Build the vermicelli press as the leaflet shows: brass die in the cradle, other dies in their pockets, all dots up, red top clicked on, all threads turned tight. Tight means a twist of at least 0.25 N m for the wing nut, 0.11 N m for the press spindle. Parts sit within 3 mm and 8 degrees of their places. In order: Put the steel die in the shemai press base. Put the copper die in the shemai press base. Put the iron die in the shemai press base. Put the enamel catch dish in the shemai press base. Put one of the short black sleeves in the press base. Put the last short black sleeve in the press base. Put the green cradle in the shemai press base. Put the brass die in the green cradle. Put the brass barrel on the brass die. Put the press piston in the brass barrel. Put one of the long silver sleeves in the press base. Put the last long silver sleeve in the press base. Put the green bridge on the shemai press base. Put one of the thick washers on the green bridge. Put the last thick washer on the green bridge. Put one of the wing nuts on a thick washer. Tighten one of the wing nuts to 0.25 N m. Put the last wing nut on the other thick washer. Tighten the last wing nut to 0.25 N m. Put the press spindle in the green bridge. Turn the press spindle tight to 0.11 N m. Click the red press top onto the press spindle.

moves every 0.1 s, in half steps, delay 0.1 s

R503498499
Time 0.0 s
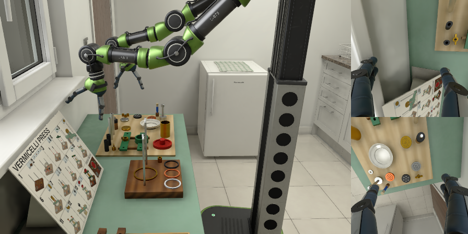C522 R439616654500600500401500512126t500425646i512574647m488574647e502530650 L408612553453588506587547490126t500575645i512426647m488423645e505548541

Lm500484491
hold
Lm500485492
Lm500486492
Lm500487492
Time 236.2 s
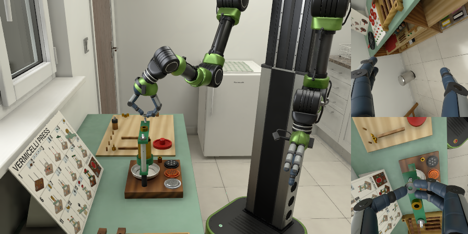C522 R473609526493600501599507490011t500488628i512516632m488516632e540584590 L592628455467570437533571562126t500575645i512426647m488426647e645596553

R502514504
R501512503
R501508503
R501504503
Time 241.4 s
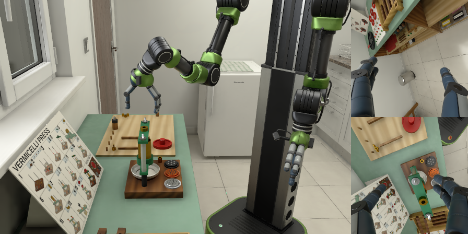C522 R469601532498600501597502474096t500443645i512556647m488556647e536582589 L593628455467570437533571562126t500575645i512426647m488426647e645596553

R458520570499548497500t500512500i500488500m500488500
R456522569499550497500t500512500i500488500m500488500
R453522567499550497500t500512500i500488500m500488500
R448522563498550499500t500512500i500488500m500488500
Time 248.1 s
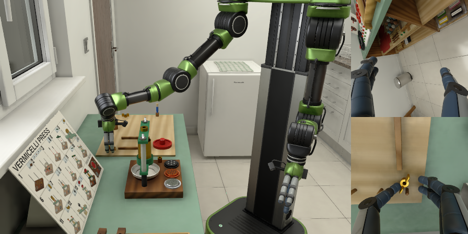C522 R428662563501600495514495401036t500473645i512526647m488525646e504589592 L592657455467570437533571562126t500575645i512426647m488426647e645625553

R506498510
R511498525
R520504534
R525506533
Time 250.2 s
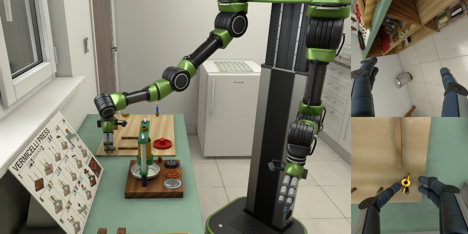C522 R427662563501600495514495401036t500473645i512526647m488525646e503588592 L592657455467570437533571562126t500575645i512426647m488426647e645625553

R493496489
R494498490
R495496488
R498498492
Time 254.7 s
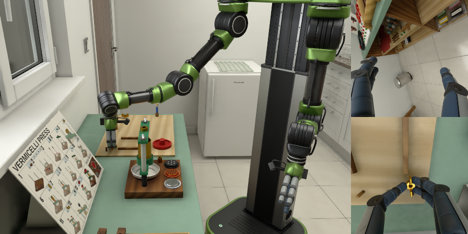C522 R430661566501600495514495401009t500487645i512512647m488513646e507594594 L592657455467570437533571562126t500575645i512426647m488426647e645625553

hold
hold
R503496502
hold
hold
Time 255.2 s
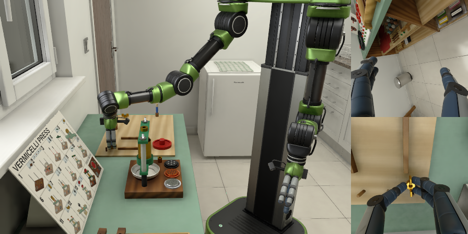C522 R430660566501600495514495401009t500487645i512512647m488513646e507594594 L592657455467570437533571562126t500575645i512426647m488426647e645625553

R502498501
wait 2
L502498501
R502490501e498490499 L502490501e499494497
R502476501e498476499 L502478501e499480497
R502458501e498460499 L502460501e499464497
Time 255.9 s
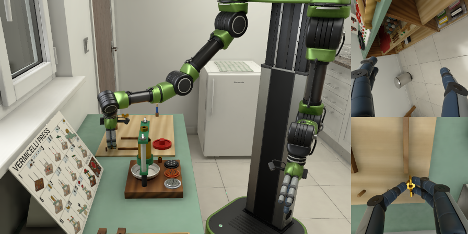C522 R430660566501600495514495401009t500487645i512512647m488513646e507594594 L592656455467570437533571562126t500575645i512426647m488426647e645625553

R502442501e498450499 L502444501e498452496
R503436502e498446499 L502438501e498448495
R503436502e498446499 L502438501e498448495
R503442502e498446499 L502442501e498448496
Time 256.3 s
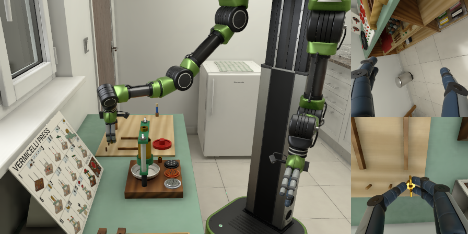C522 R430652566501600495514495401009t500487645i512512647m488513646e507587594 L592648455467570437533571562126t500575645i512426647m488426647e645618553

R502446501e497444498 L502446501e499448497
R502446501e497444498 L502446501e499448497
R502446501e497444498 L502448501e499448497
R502448501e497444498 L502450501e499448497
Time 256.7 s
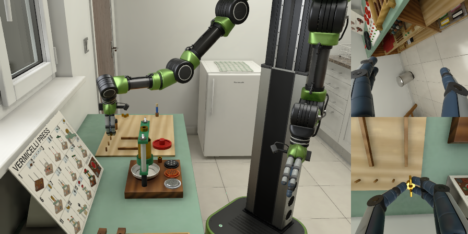C522 R430642566501600495514495401009t500487645i512512647m488513646e507578595 L592639455467570437533571562126t500575645i512426647m488426647e644609553

R502448501e497444498 L502450501e499448497
R502454501e497444498 L502454501e500448500
R502466501e497450498 L502466501e500454500
Re497466498
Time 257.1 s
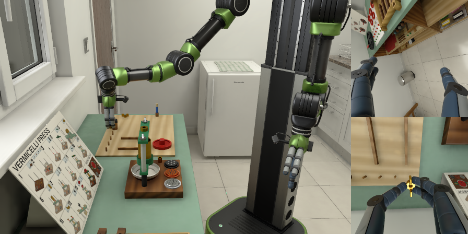C522 R430634566501600495514495401009t500487645i512512647m488513646e507569594 L592630455467570437533571562126t500575645i512426647m488426647e645600553

hold
hold
R502496501
hold
hold
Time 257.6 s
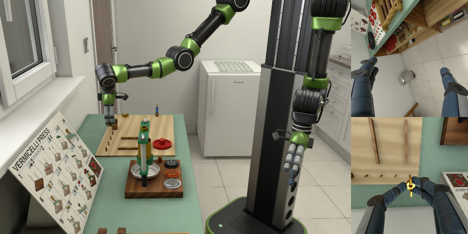C522 R430632566501600495514495401009t500487645i512512647m488513646e507566594 L592628455467570437533571562126t500575645i512426647m488426647e645597554

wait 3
R506486494500496500500
R509472484500492500500
R515464469500480500500
R520462456500468500500
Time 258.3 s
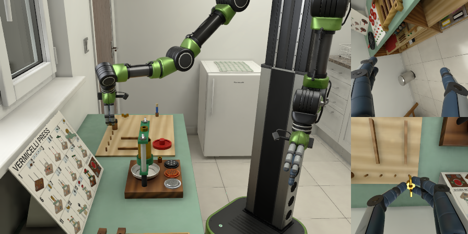C522 R431630565501600495516495401009t500487645i512512647m488513646e507566594 L592628455467570437533571562126t500575645i512426647m488426647e645597554

R525464443499458502500
R527466437499454502500
R528468433500452500500
R527470432500452500500
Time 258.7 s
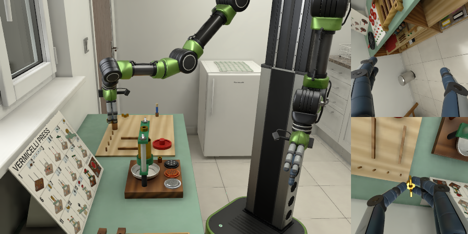C522 R434624556502600495536495407009t500487645i512512647m488513646e511568591 L592628455467570437533571562126t500575645i512426647m488426647e645597554

R529472432500452500500
R528474431499452502500
R529474432497452501500
R531474433497452501500
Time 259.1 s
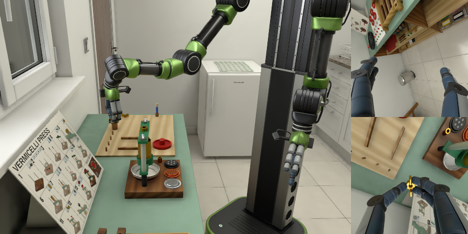C522 R438620544503600496561495421009t500487645i512512647m488513646e515568587 L592628455467570437533571562126t500575645i512426647m488426647e645597553

R533474434497452501500
R533474434499452502500
R536476433500450500500
R537474434500450500500
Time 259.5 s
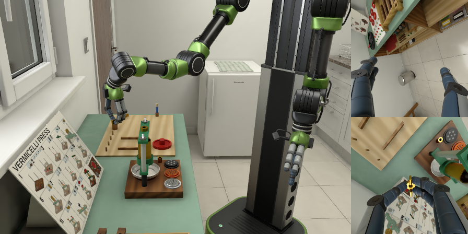C522 R443616533504600496581495441009t500487645i512512647m488513646e519569583 L592628455467570437533571562126t500575645i512426647m488426647e645597554

R539474435498452499500
R540474438497452501500
R540474438497452501500
R542476439497452501500
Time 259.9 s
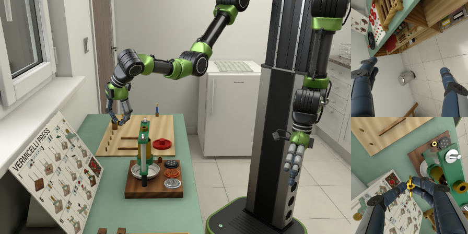C522 R449612521505600497594494467009t500487645i512512647m488513646e522568580 L592628455467570437533571562126t500575645i512426647m488426647e645597554

R543476440498452499500
R545474441498452499500
R547474442500452500500
R547474442497452501500t500506498i500492497
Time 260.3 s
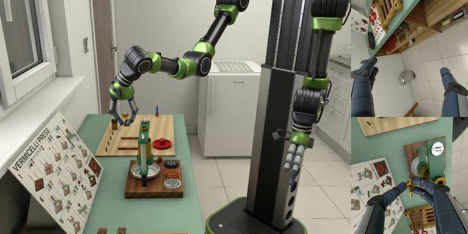C522 R456608510506600498600494495009t500487645i512512647m488513646e525568576 L592628455467570437533571562126t500575645i512426647m488426647e645597554

R548476444497452501500
R548476444498452499500
R549478442498452499500
R550480443498452499500
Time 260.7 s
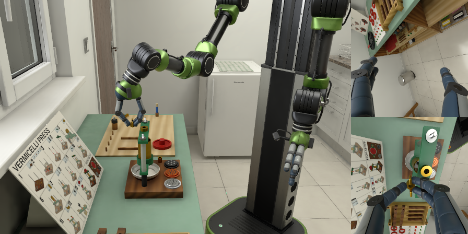C522 R464604500506600499597495523009t500486646i512511647m488512646e528567573 L593628455467570437533571562126t500575645i512426647m488426647e645597554

R549486445498454499500
R545492449498458499500
R535502458500468500500
R527510472500480500500
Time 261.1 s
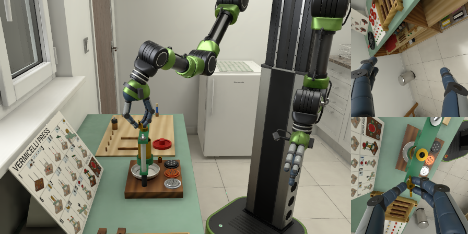C522 R472602490506600501587494549009t500486646i512511647m488512646e530565570 L593628455467570437533571562126t500575645i512426647m488426647e645597554

R516510484
R507506495
hold
hold
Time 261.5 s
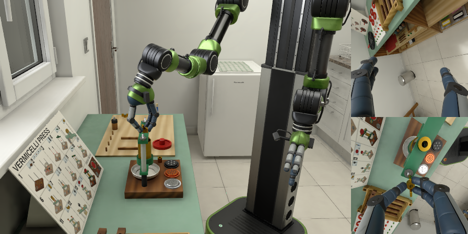C522 R476603486506600502582494556009t500486646i512511647m488512646e531564568 L593628455467570437533571562126t500575645i512426647m488426647e645597554

hold
hold
hold
R500498504
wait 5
R497502510497500501500
R494506515
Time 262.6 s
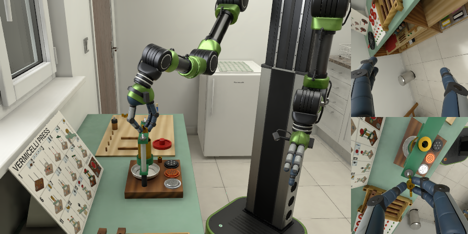C522 R476603486506600501582494556009t500486646i512511647m488512646e531564568 L593628455467570437533571562126t500575645i512426647m488426647e645597554

R489508519496500502500
R490508517
R493508512
R498510508
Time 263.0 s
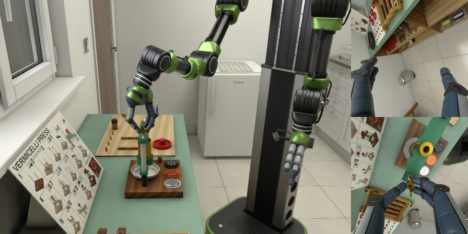C522 R474605488505600499583496556009t500486646i512511647m488512646e531566570 L593628455467570437533571562126t500575645i512426647m488426647e645597554

R502514505
R502512504
R501508503
hold
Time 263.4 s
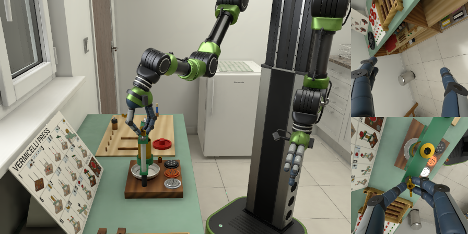C522 R474607489505600499583496556009t500486646i512511647m488512646e531567571 L593628455467570437533571562126t500575645i512426647m488426647e645597553

hold
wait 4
R501502503
R502504501
R502508501
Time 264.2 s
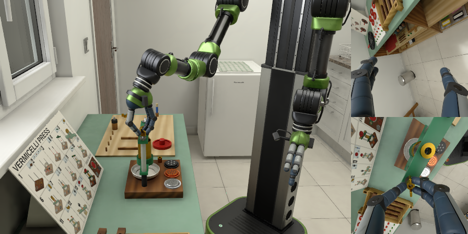C522 R474608489505600499583496556009t500486646i512511647m488512646e531567571 L593628455467570437533571562126t500575645i512426647m488426647e645597553

R502508501500504500500
R501504503500528500500
R500500504500556500500
R500500504500578500500i500492497
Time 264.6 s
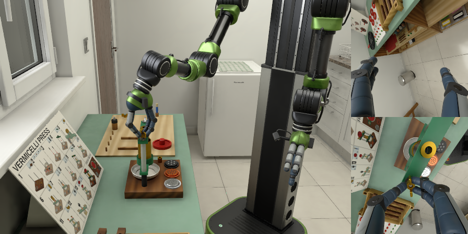C522 R474609489505600499585496553008t500486646i512511646m488513646e531567571 L593628455467570437533571562126t500575645i512426647m488426647e645597553

R501500503499586502500
R501500503499590502500t500507498m500494498
R501498503499586502500t500508497m500492497
R499498502499560502500
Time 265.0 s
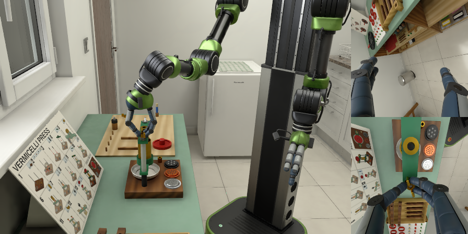C522 R474609489504600497600496508007t500487646i512509646m488513646e532564567 L593628455467570437533571562126t500575645i512426647m488426647e645597553

R500498500502532501500m500491497
R500498500t500508497i500494497
R500498500500504500500
hold
